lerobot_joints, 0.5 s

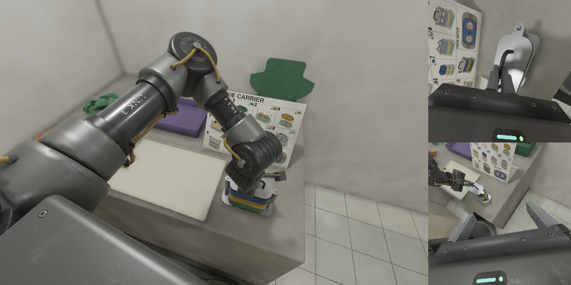R joints 110 81 -79 136 -63 17 -73, 434 -313 426, 45 55 -71, 77 -63 0, 110. L joints 98 2 -121 119 -69 -38 -58, 490 59 162, 52 -8 -85, -85 -10 -51, 7. Torso joints 833. Base. Camera 123 34 709, 62 29 -73, 43 -90 0
{"right_j1.pos": 110.1, "right_j2.pos": 80.9, "right_j3.pos": -79.0, "right_j4.pos": 135.6, "right_j5.pos": -62.8, "right_j6.pos": 16.7, "right_j7.pos": -72.7, "right_grip.pos": 100, "left_j1.pos": 98.4, "left_j2.pos": 2.2, "left_j3.pos": -121.0, "left_j4.pos": 119.5, "left_j5.pos": -68.7, "left_j6.pos": -37.5, "left_j7.pos": -58.5, "left_grip.pos": 6, "t1.pos": 833.1, "forward.pos": 0.0, "left.pos": 0.0, "turn_left.pos": 0.0}

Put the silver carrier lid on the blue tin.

{"right_j1.pos": 110.1, "right_j2.pos": 80.9, "right_j3.pos": -79.0, "right_j4.pos": 135.6, "right_j5.pos": -62.8, "right_j6.pos": 16.6, "right_j7.pos": -72.6, "right_grip.pos": 100, "left_j1.pos": 97.8, "left_j2.pos": 2.1, "left_j3.pos": -121.3, "left_j4.pos": 119.1, "left_j5.pos": -68.6, "left_j6.pos": -38.0, "left_j7.pos": -58.7, "left_grip.pos": 0, "t1.pos": 833.1, "forward.pos": 0.0, "left.pos": 0.0, "turn_left.pos": 0.0}
